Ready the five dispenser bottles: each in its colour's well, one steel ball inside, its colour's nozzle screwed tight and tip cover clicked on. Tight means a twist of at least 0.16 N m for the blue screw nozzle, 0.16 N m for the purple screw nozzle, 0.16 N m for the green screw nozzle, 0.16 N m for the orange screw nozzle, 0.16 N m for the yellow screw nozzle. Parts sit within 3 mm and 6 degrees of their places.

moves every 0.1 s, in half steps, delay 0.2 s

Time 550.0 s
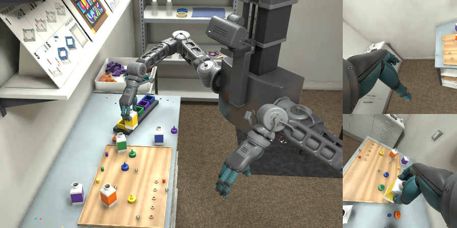C533 R449726598500600500458500409041t515518624i523574625m506574625r490542556e513669691 L546682437500600500581500558096t515512623i521394624m504394625r487393622e645678439

R463532604502498501500
R465540603
R467542599
R475544574
R484542543
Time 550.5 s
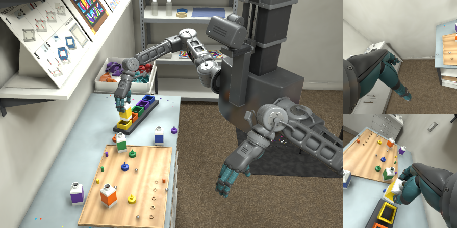C533 R439733626500600500459500409041t515518624i523574625m506574625r490542556e522668694 L546682437500600500581500558096t515512623i521394624m504394625r487393622e645678439

R492530518
R497514507
hold
hold
hold
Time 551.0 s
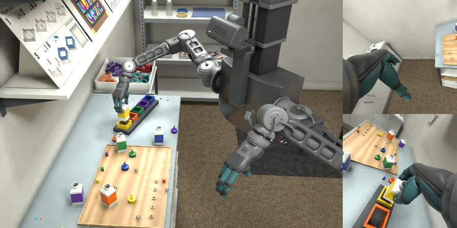C533 R435741637499600500459500409041t515518624i523574625m506574625r490542556e521669694 L546682437500600500581500558096t515512623i521394624m504394625r487393622e645678439

hold
hold
R502516501497498501500
R504532502
R504538502497498501500
R502536501499500502500
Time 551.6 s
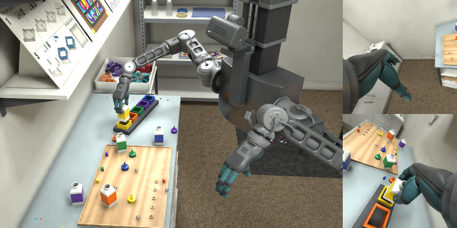C533 R435743637499600499460499408041t515518624i523574625m506574625r490542556e521670694 L546682437500600500581500558096t515512623i521394624m504394625r487393622e645678439

R500534500
R502536501
R500520500
R500506500
hold
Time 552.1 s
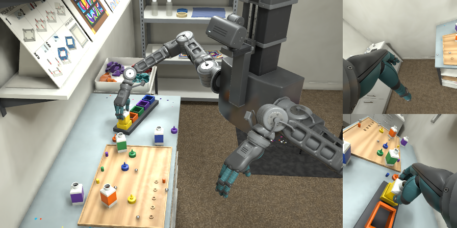C533 R435752637498600499460498408041t515518624i523574625m506574625r490542556e519671694 L546682437500600500581500558096t515512623i521394624m504394625r487393622e645678439

hold
Rt500505500i500497500m500497499
Rt501500500i500499500m500499500
R499498502t500498500i500502500m500502500
R500492500t500496500i500504500m500504500
R500470500t500492500i500510500m500511500r500499502
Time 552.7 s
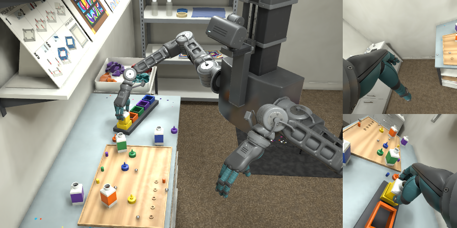C533 R435753637498600499460498408042t515517624i523574625m506574625r490542556e519672694 L546682437500600500581500558096t515512623i521394624m504394625r487393622e645678439

R501446498t500493500m500509500r500499505
R500422485t500496500i500505500m500505500r500498506
R498414462r500499506
R499438430500504500500r500499505
R499472404499506497500r500500503
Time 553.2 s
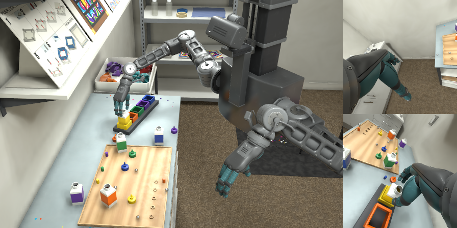C533 R435742636498600499460498408060t515509624i523584625m506584626r490541561e521670694 L546682438500600500581500558096t515512623i521394624m504394625r487393622e645678439

R499494389499506497500
R498500386500506500500e444518483
R497500388500506500500
R497500388500506500500
R499500389500506500500
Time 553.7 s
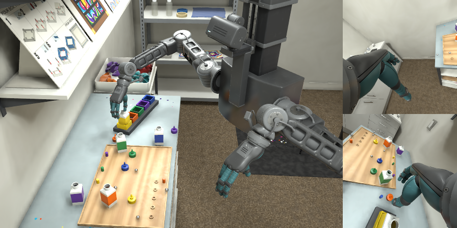C533 R435734612499600499456499410060t515509624i523584625m506584626r490540566e512670691 L546682437500600500581500558096t515512623i521394624m504394625r487393622e645678439

R500500387498506499500
R500500387498506499500
R498500386500506500500
R497500388500506500500
R497500388499506502500
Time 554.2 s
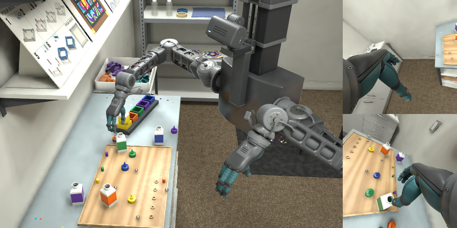C533 R436734583500600499451499413060t515509624i523584625m506584626r490540566e494678681 L546682437500600500581500558096t515512623i521394624m504394625r487393622e645678439

R499500389500506500500
R499500389500506500500
R499500389500506500500
R499500389499506502500
R499500389500506500500e456522399
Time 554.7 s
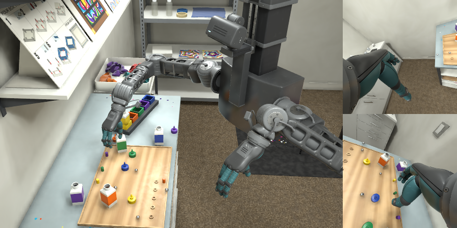C533 R436734554500600500446500416060t515509624i523584625m506584626r490540566e476691661 L546682437500600500581500558096t515512623i521394624m504394625r487393622e645678439

R499502389500506500500e462516395
R497500388500506500500e470516392
R499502389500506500500e478512393
R499502389499506502500
R499506395499506502500
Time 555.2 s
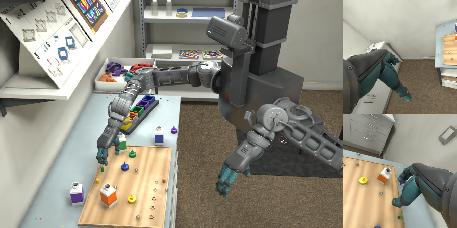C533 R436735525501600500442500419060t515509624i523584625m506584626r490540566e466697634 L546682438500600500581500558096t515512623i521394624m504394625r487393622e644679439

R499518419
R499526450500504500500
R500522480
R499510493
R498504499
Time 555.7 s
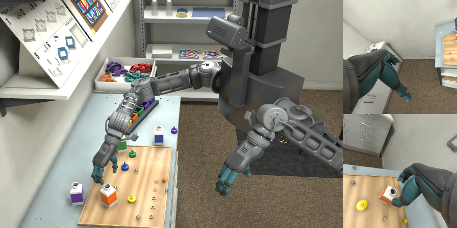C533 R436738502501600500438501421060t515509624i523584625m506584626r490540566e465699611 L546682437500600500581500558096t515512623i521394624m504394625r487393622e644679439

hold
hold
R500500500
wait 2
R496522500499502502500
R492546503499504502500
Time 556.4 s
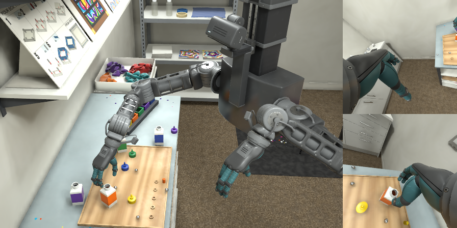C533 R436739501501600500438500422060t515509624i523584625m506584626r490540566e465700610 L546682437500600500581500558096t515512623i521394624m504394625r487393622e644679439

R494564504500504500500
R497564501
R500562500e505518498
R501552498t500507500i500494500m500494500
R500530500t500513500i500488500m500488500
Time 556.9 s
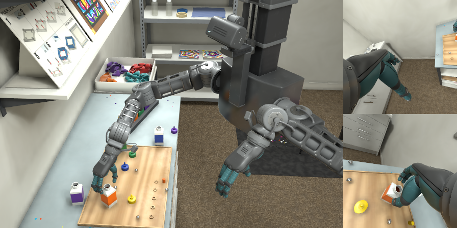C533 R435750501500600500436500423060t515509624i523584625m506584626r490540566e466705610 L546682437500600500581500558096t515512623i521394624m504394625r487393622e644679439

R500514500t500512500i500488500m500488500
Rt501500500i500499500m500499500
Rt500503500i500500499m500500499r500500499
Rt501509498i500498499m500498498r500500497
Rt501511498i500496499m500495498
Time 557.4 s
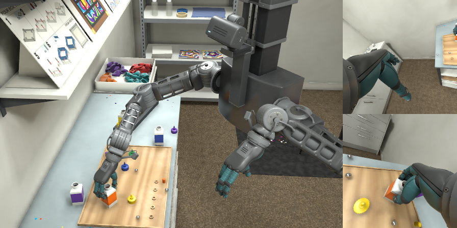C533 R435758501500600500436500423043t515517624i524575626m507575626r490540566e467707610 L546682437500600500581500558096t515512623i521394624m504394625r487393622e644679439

Rt501509499i499495500r500500497
Rt500509499i499493499m499493499r500500497
Rt500510499
Rr500500497
hold
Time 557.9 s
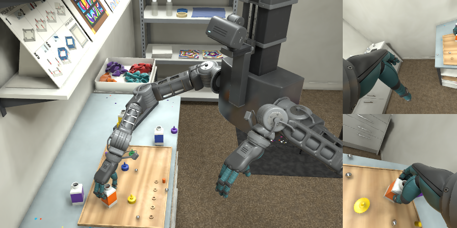C533 R435758501500600500436500423041t515519624i523574625m506575625r490540561e467707610 L546682437500600500581500558096t515512623i521394624m504394625r487393622e644679439

Rt501512498m500495499r500501497
R500496500
R501472503
R500446511500502500500t500511498r500501499
R501430539500510500500
